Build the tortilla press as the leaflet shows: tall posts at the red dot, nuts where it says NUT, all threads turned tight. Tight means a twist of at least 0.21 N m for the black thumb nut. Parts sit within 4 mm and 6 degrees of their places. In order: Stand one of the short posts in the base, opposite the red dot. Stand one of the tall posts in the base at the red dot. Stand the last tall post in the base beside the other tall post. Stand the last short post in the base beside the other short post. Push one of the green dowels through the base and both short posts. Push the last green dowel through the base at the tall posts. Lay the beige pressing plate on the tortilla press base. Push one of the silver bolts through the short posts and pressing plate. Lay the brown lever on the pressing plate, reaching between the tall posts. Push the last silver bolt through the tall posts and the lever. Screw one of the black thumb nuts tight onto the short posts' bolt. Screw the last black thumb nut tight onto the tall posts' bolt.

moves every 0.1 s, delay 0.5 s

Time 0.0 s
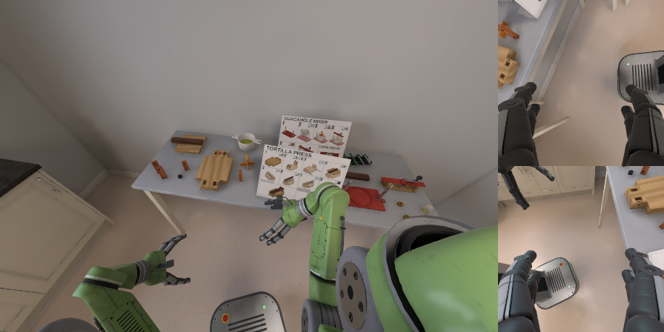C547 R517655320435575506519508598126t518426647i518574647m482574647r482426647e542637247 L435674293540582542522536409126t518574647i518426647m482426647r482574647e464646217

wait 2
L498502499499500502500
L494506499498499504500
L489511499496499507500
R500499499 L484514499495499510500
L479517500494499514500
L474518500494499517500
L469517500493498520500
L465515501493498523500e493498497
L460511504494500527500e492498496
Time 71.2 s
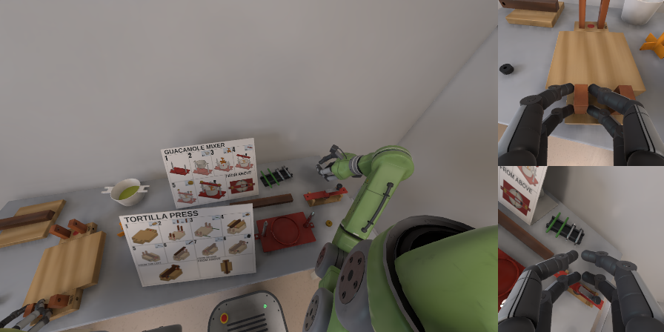C547 R571627364475575561558462571005t518488644i518509643m482509643r482491643e559632277 L330675256472565570593500537021t518519645i518482646m482482646r482518646e423634228

R481522515497466479500 L501488497
R481522515497466480500 L501495498r500501500
R481521515497465482500
R481521516496464483500
R481522515495464485500
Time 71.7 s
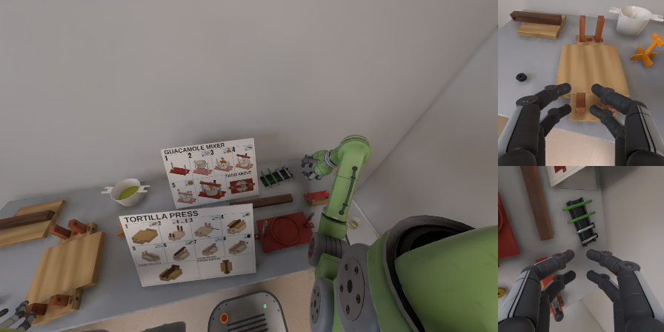C547 R561639373481587545490452587017t518483647i518516646m482516646r482484647e555633286 L331661253471565570593501537029t518522646i518477646m482477646r482522646e423630227

R481522515495464486500
R481522515495463487500
R481522516494462489500
R481522515493462490500
R481521515493463491500
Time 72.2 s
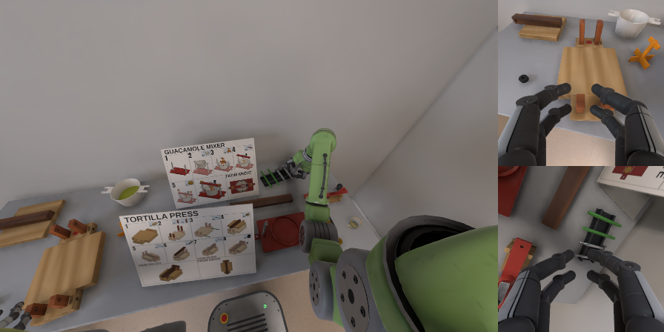C547 R551651381488595529426472562018t518483647i518517646m482517646r482483647e550633297 L332658253472565570593500537029t518522646i518477646m482478647r482523646e423629227

R483520514493465493500
R485517512494470495500
R489512508496477497500
R494508505497485498500
R498503502499493499500
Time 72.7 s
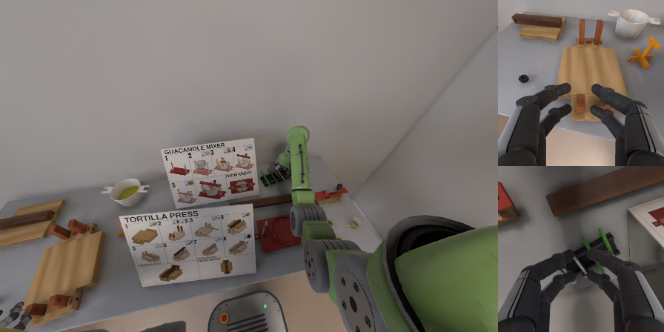C547 R541664389496599511400495502018t518483647i518517646m482517646r482483647e545629308 L332658253472565570593500537029t518522646i518477646m482478647r482523646e423629227

R500501500500498500500
hold
hold
R501506498
R502513498
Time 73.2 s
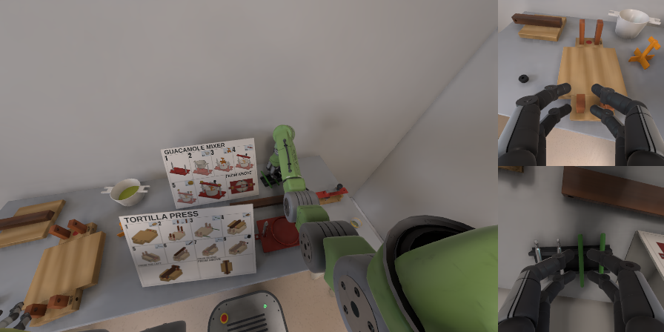C547 R535671393501600500408500460018t518483647i518517646m482517646r482483647e540622317 L332659252472565570593500537029t518522646i518477646m482478647r482523646e424629226

R503521498
R503524499501500501500
R502521499
R501515498
R500507499
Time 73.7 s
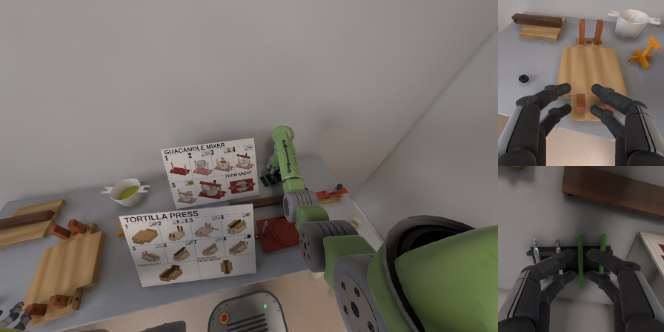C547 R535673393501600500409500460018t518483647i518517646m482517646r482483647e540622318 L332659253472565570593500537029t518522646i518477646m482478647r482523646e423629227

R500503499
hold
hold
hold
hold
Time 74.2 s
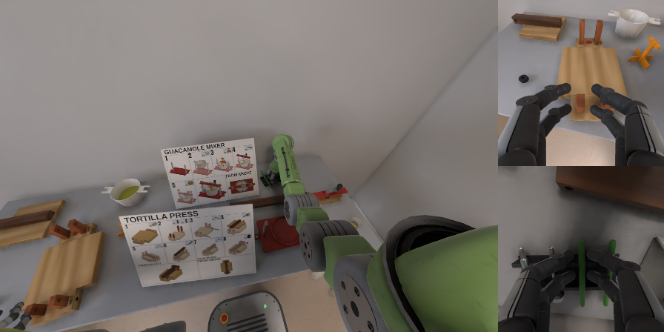C547 R535683393500600500409500460018t518483647i518517646m482517646r482483647e540625316 L332658253472565570593500537029t518522646i518477646m482478647r482523646e423629227

R501498499
hold
R500499499
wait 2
R501499499
Rt500505500i500496501m500496501r500505500
hold
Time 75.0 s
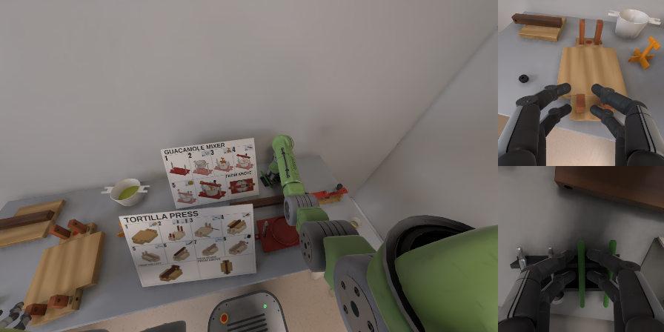C547 R535683393500600501409500460018t518483647i518517646m482517646r482483647e540625316 L332658253472565570593500537029t518522646i518477646m482478647r482523646e423629227

Rt500505500i500495500m500495500
Rt500503499i500495498m500495498r500505498
R501495499t500507497i500490496m500490496r500511496
R501486499t500501500i500499500m500499500r500501500
R501480499
R500480499t500502499i500496498m500496498r500504498
R500485499t500507497i500489495m500489495r500510495
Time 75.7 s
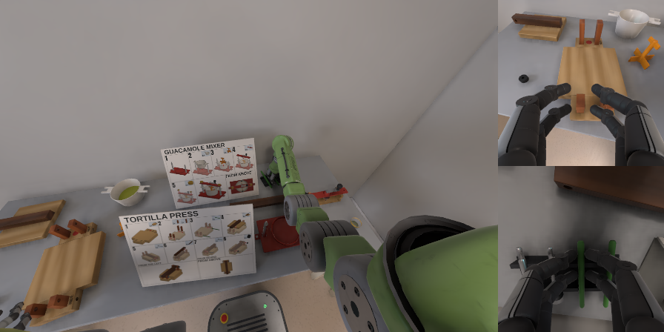C547 R535684393500600501409500460010t518488647i518513647m482513647r482487647e540625316 L332658253472565570593500537029t518522646i518477646m482478647r482523646e423629227

R501492499r500511495
Rr500510496
Rt500508496i500488495m500488495r500512495
hold
Rm500487495
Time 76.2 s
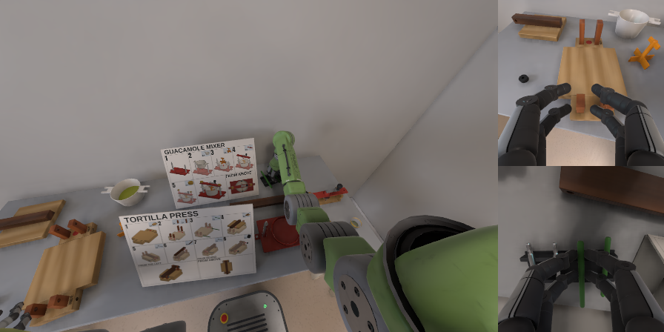C547 R535677393500600501409500460008t518488647i518512647m482512647r482489647e540624316 L332658253472565570593500537029t518522646i518477646m482478647r482523646e423629227

R502499498500501500500t500509496i500486494m500486494r500514494 L501500501m500499499
R508495494501502500500t500510496i500485494m500485494r500515494 L506499508498500499500
R518490490503503499500m500485493r500515493 L513499519496499497500
R531482484505506499500e512519483 L521498533494497496500e509499506
R542477478507508499500i500486494m500486494 L529498544491496495500e526503515
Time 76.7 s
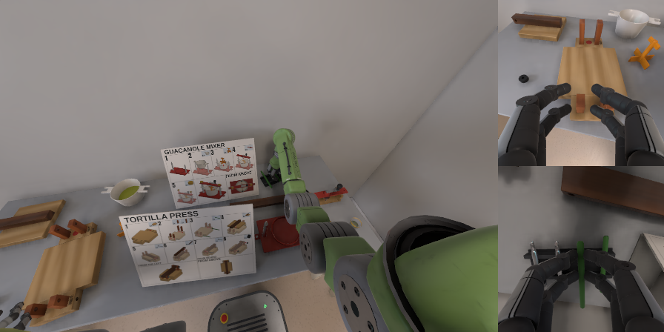C547 R535675393500600501409500460005t518490646i518511646m482511646r482490646e540623316 L332658253472565570593500537029t518522646i518477646m482478647r482523646e423629227

R550473474508510499500t500509496i500487494m500487494r500513494 L535497553489495495500
R554470472509511499500t500508497i500488495m500488495r500512495e520513475 L537496558488495494500
R556470470509511500500i500489495m500489495r500511495e521512478 L537498559488495493500
R556469470509511500500t500507497 L536498559488495494500
R556469470509511500500i500490496m500490496r500510496 L533499555489495494500
